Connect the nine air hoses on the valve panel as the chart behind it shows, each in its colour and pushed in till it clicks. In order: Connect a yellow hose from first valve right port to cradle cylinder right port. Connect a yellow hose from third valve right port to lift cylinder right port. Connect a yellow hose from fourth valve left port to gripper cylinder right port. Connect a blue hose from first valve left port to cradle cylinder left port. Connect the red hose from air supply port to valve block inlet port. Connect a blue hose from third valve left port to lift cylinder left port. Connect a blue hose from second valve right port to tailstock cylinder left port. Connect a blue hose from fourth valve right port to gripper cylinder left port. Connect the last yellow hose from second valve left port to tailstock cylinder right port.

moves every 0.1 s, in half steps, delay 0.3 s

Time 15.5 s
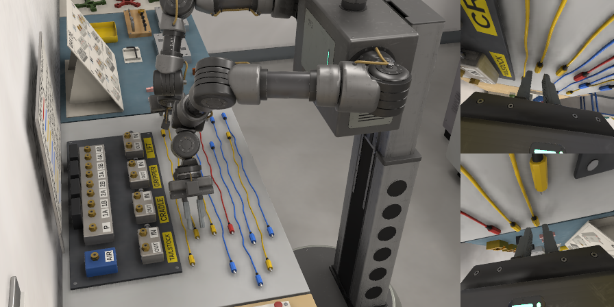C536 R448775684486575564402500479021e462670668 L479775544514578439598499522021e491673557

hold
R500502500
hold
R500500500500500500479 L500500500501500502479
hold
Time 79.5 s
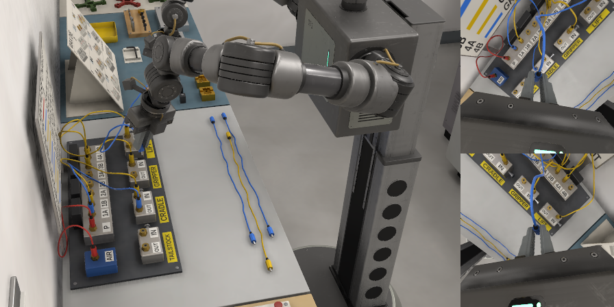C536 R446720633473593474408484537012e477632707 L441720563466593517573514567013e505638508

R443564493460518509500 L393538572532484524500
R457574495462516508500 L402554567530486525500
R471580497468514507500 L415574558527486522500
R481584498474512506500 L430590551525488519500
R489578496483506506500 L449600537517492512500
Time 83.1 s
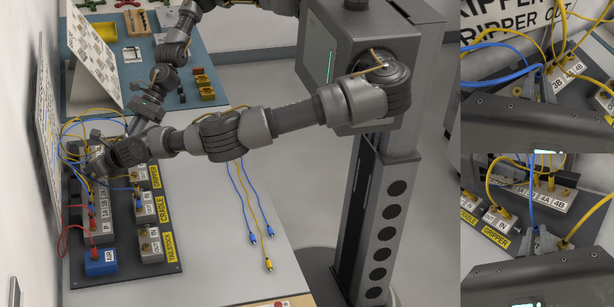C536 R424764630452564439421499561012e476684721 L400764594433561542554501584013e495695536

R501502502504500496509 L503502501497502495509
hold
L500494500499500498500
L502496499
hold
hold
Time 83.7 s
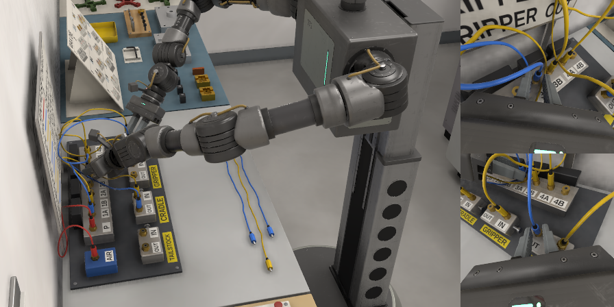C536 R424765630454566440421500561021e476683721 L401765594434563542554500584021e495694535

hold
hold
hold
hold
hold
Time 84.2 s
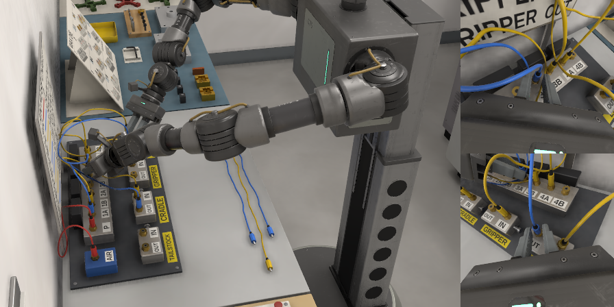C536 R424765630454566441421500561021e476683721 L401764594435563542554500584022e495694535

R503482501 L505478497
R505460506e503466514 L513450494
R510434511 L524416486497500499500e494428445
R516422514504498498500 L538400481496502496500e498410438
R521416519512494496500 L552396474488506490500e501394444
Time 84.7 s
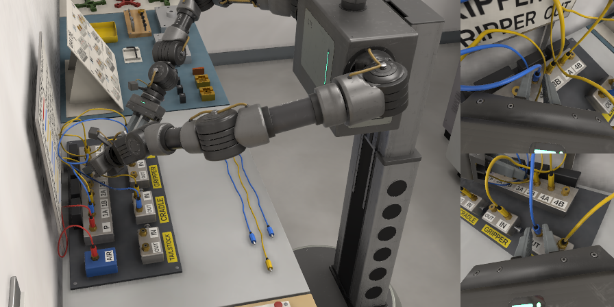C536 R425761631454566441421500561021e476681722 L401761594435563542554500584022e494690532

R525418523520490495500 L565406469479510486500
R531424527528488493500 L574422465472514480500
R535430529534486492500 L581432461469514478500
R541438533538484492500 L587448459468514476500
R547444539538482492500 L592458456468516476500
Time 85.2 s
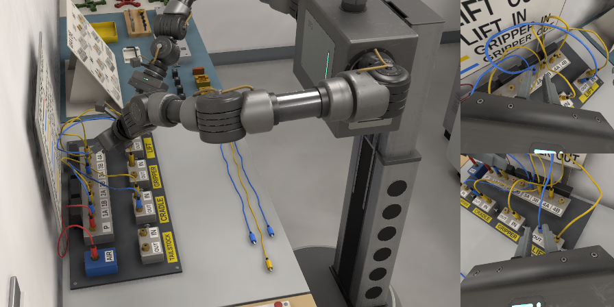C536 R430743636459573446418496557021e478664726 L414738588442573537559506581022e495667519

R551454544538482490500 L596472454468516476500
R556464548539484489500e506424477 L597480453467514474500
R561476550540484491500e505428470 L598488455465514475500
R564486551540484491500 L600496454465514475500
R566500552540484491500 L602506453467516474500
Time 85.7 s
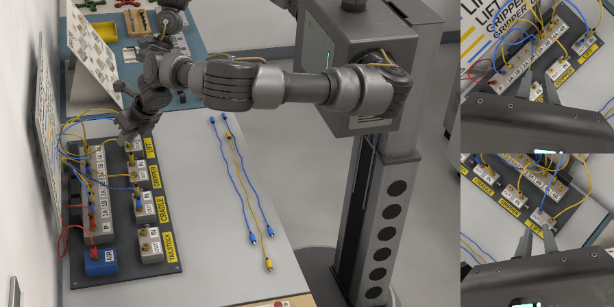C536 R441730645470589465410487542021e480645723 L436729577460589521570514570022e499647516

R565508553539484489500e490482471 L601510456467516474500e510462515
R563518549539482489500e484494468 L598518455468516476500e505466522
R562526547539482489500e478494457 L596522456466514477500
R559534546540482491500e475490441 L596528456466514477500
R558538545540484491500e471496434 L596532456467514474500
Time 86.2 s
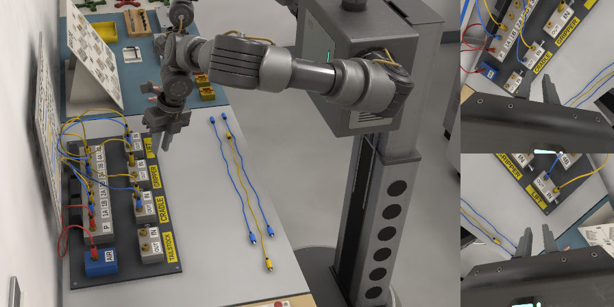C536 R456729657480598492405482525021e480636717 L459730566479598499581517556022e502636518

R555544542538484492500e469500421 L596538456467514474500
R554548540538484490500e467506412 L593542458467514474500
R551552539538484490500e462520403 L592548460466516477500e482510563
R548554537538484490500e461538396 L588552462466516477500e479516573
R543558532538484492500 L584554462466514477500e475536575
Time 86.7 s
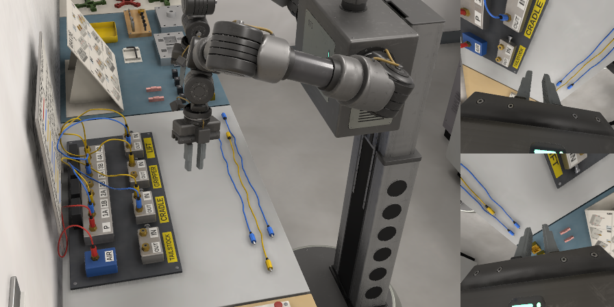C536 R470739668486597520401485506021e473636701 L482737555496597474590515542022e500635526

R541562533538482492500 L582558463468514476500e473558565
R537564528538482492500e474576381 L578566463468514476500e473576570
R536566527536484491500e483584386 L574570465469514478500
R532564524530488494500e492586399 L568572470473512482500
R529564521522490495500e499576413 L562570476479508486500
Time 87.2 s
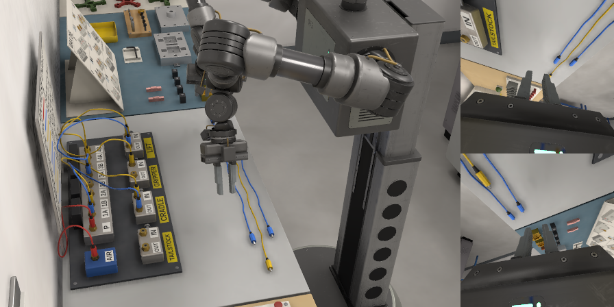C536 R480753676488587548401493488021e465649676 L502751546508586449596507527022e494645542

R522554516514494497500e502560441 L546560481489504492500
R515542512e503548470 L535548485496502496500
R509524504 L518528491
L508512498
R501500502500500500500 L501502502
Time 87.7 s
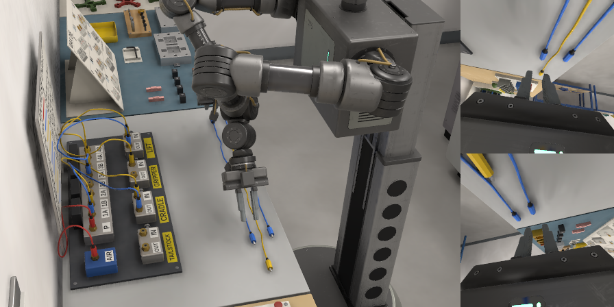C536 R486767680488578562402500480021e464666658 L515766540513576436598500520022e491665552

R501500502
hold
R502508499 L500508500
R500520500 L498522501
R501534502e500538504 L499534503
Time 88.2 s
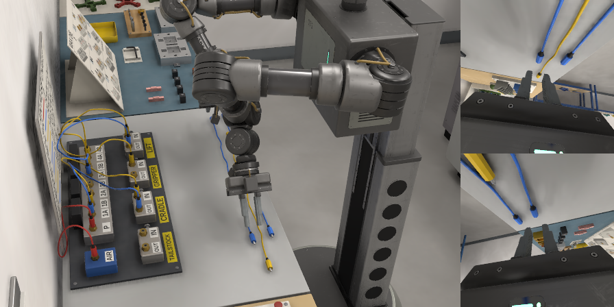C536 R487768681488578562402500480021e464667657 L516768540513576436598500520022e491667552

R498540501e500546509 L498540501
R501538502e500542509 L500538500
R500530500e501532506 L500530500498500501500
R500520500e502524504 L501520502
R502512499 L500512500
